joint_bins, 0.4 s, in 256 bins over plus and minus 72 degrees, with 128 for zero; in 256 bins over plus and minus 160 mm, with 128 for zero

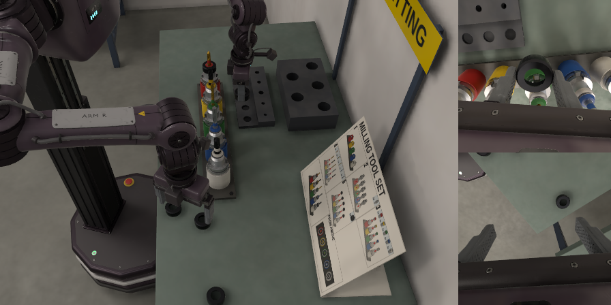R joints 97 67 -108 100 -78 1 45, 454 -359 311, -1 0 -100, 98 -20 -1, 110. L joints 73 38 -96 92 -73 -14 -28, 464 159 208, 1 -1 -100, 16 -99 1, 49. Torso joints 926. Base. Camera 692 -855 1174, -16 61 -78, 97 25 -1

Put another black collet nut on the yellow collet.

128 128 128 128 128 128 128 255 146 145 115 158 128 133 198 88 127 128 128 128
